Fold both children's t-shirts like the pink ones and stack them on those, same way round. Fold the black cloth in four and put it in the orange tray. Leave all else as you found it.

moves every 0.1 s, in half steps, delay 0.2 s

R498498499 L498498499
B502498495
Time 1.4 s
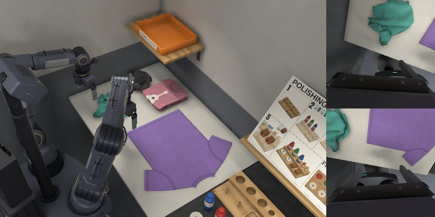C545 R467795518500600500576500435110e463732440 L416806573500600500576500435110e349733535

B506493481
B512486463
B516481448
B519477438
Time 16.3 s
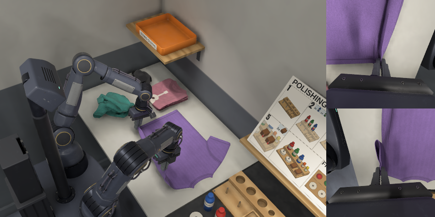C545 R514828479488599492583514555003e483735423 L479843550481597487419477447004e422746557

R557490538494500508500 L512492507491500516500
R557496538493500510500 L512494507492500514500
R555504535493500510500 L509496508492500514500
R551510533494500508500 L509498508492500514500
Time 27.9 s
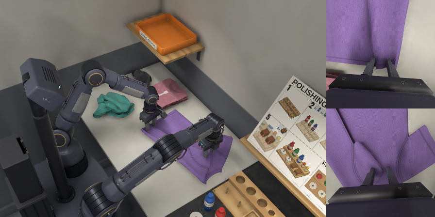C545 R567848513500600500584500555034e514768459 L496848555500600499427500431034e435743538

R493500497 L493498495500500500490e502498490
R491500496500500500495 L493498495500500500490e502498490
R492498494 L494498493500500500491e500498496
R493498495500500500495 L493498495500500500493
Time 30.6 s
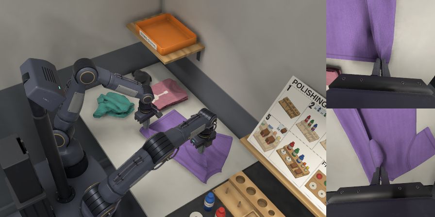C545 R555831503500600500584500555004e505751447 L490842549500600499427500431003e427738534

R450474460 L482494486
R450476460 L482496486
R467486477 L488498493
R488496493
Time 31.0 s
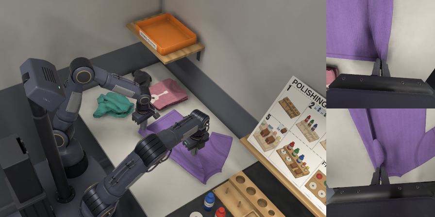C545 R546826496500600500584500555004e497744438 L487841547500600499427500431003e424736533

R498500499
hold
hold
hold
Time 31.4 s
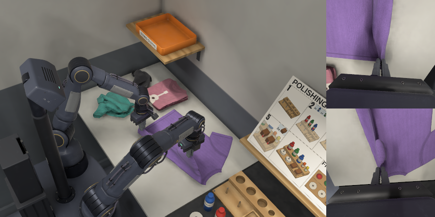C545 R541824493500600500584501555004e495741435 L486841546500600499427500431003e423736533

L498498499
hold
hold
hold
hold
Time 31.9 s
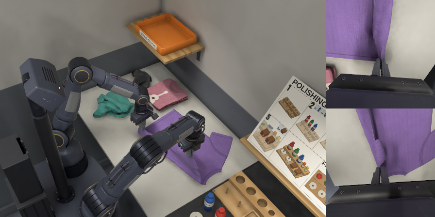C545 R541824493500600500584500555004e495741435 L486841546500600499427500431003e423736533

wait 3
R482508486501498498500 L492502494501502498500
R466520472501496498500 L487506490
R459522464501496498500 L483508488503502497500
R462522468501496498500 L484508491
R461522470501496498500 L482508490501502498500
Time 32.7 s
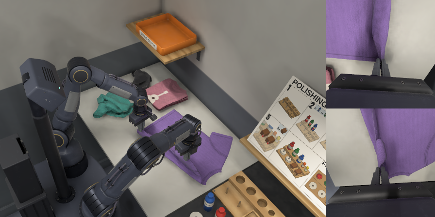C545 R537827489501600500582499557004e492740432 L484842545501600500427501432003e422735533

R461522470501496498500 L482506490501502498500
R463520471501496498500 L482506490501502498500
R463518471501496498500 L484506491501502498500
R466516474501498498500 L484506491501502498500
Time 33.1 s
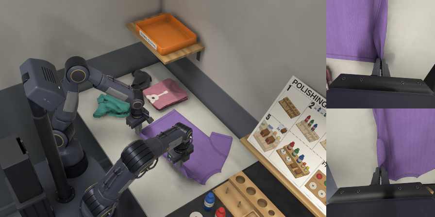C545 R529832483502600501581498559004e488737426 L481843543502600501426502433003e420734532

R466514474501498498500 L484504491502502496500
R467512477501496498500 L484502491
R467510477501496498500 L483502488503502499500
R468506479 L485502489
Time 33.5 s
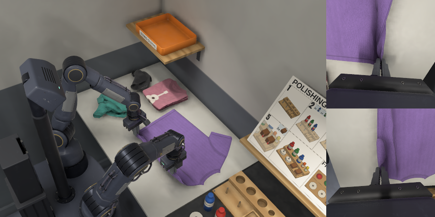C545 R522835477504600502579496561004e483735421 L478845541504600502425504434003e418734532

R469504480 L484500491501502498500
R469504482500502500500 L484500493501504498500
R469506482 L482500492
R469504482503502499500 L482500492500504500500
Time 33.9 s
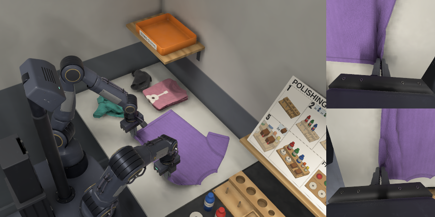C545 R516837473504600502579495562004e479734417 L475845539505600503424505435003e416733531

R469504482 L482500492
R470504485501502498500 L484500493501504498500
R471504485 L483500495
R470504485500502500500 L481500494501504498500
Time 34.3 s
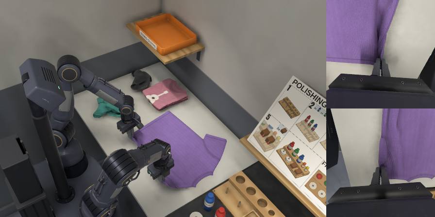C545 R509838469505600504579494560004e475733413 L471845537505600503423506437003e413732531

R470504485 L481500494
R471502487500502500500 L481500494502504501500
R473502488 L482500496502504501500
R471504487500502500500 L480500496
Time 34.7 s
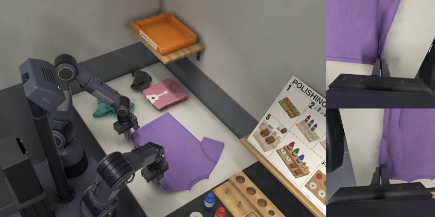C545 R503840466505600504580494559004e471733410 L468846536506600503421507439003e409731531

R471504487 L482500496501504498500
R472502490501502498500 L480500496
R472502490501502498500 L480498496500504500500
R474500491 L480498496500504500500
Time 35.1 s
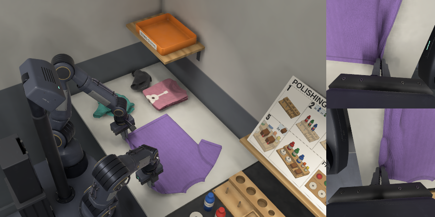C545 R497841463506600504581493558004e467733406 L463846535506600504420507441003e406731531

R475500491502504501500 L481500498
R475502493 L479500497501502498500
R474502495 L479500497501504498500
R474500495501502498500 L479500497
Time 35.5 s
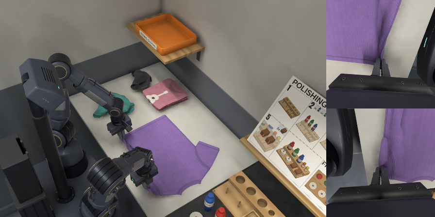C545 R492841462506600504582492556004e464733404 L460846535507600504419507442003e403730532

R476500496 L481500498502504501500
R477500497500502500500 L481498498
R479500497500502500500 L481498498500504500500
R487498501 L487498499
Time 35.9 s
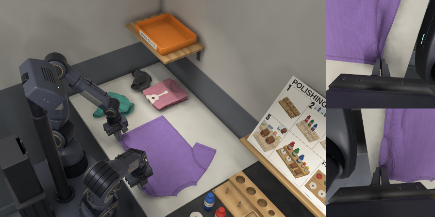C545 R487841461507600505583491555004e462733402 L456846534507600504417508445003e399730533

L494500499
R498500499
hold
hold
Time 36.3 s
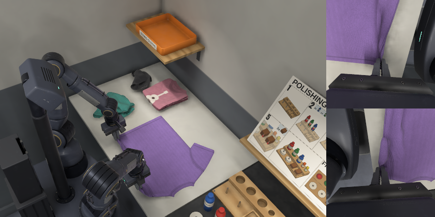C545 R485841461507600505583491555004e461733401 L454846534507600504416508446003e397730533

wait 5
L500498500501500498500
hold
R500496500499500502500 L498498499499500502500
R500490500497500503500 L498498499498500505500
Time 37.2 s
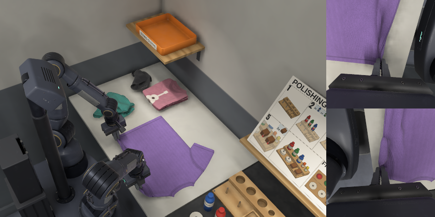C545 R485841461507600505583491555004e461733401 L454846534508600504417509445003e397730533

R499484502495500507500 L500496500495500507500
R501480503494500508500 L499494502494500508500
R505478502493500510500 L499492502494500508500
R508478506493502510500 L502492501493502510500
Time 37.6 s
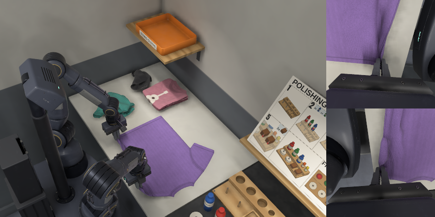C545 R485839461504600502583496555004e461733401 L454845534504600502417504445003e398730533

R512476507493502510500 L504492502493502512500
R517476512493500512500 L503492503492500514500
R520476513492500514500 L505492504492500514500
R525478518490500513500 L507492505492500514500e532504497
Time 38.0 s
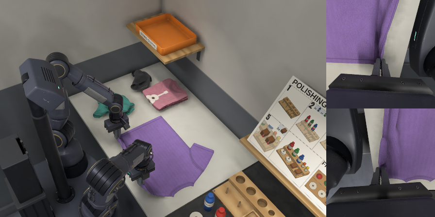C545 R488833463495600497584506555004e465733404 L455844535494600496416493446003e402731534

R529480519490500513500 L507492505490500513500e535504496
R534482522490500513500 L508492506489500515500e537506501
R537486525489500515500 L510492507488500517500
R541492527491500516500 L510494507490500518500
